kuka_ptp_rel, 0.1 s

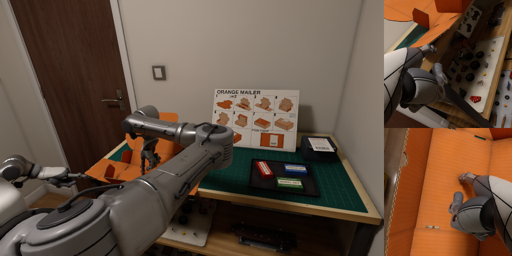R joints 78 34 -70 95 84 -91 11, 607 -62 904, -26 -55 -79, 34 72 -61, 0, tips 29 90 94, 30 155 105, 6 44 69, -10 41 63. L joints 0 62 -10 124 72 -51 -14, 518 346 807, 14 -14 -98, -68 70 -20, 0, tips 29 -91 94, 29 -155 105, 5 -43 69, -11 -41 64. Torso joints 664. Base. Camera -43 -444 1419, 86 30 -41, 29 -95 -7

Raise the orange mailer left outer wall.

R: SET_index({index_x -1.4, index_y 0.8, index_z 0.4})
L: PTP_REL {A1 2.28, A2 1.67, A3 0.18, A4 0.05, A5 2.98, A6 -1.85, A7 -0.92}
